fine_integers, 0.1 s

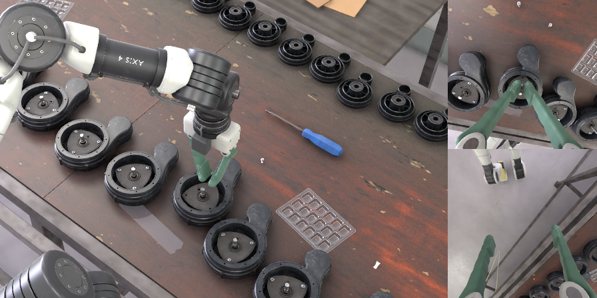R 424 86 195, 0 0 -100, 0 100 0, 124. L 620 562 75, 0 0 -100, 77 -64 0, 7. Camera 503 -343 1241, 10 64 -77, 99 -12 3
42448,8555,19549,14,31396,11,12400,61974,56170,7480,28410,13370,-50,716

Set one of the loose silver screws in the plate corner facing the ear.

42459,8560,19543,14,31397,13,12400,61937,56228,7077,28429,13304,-47,738
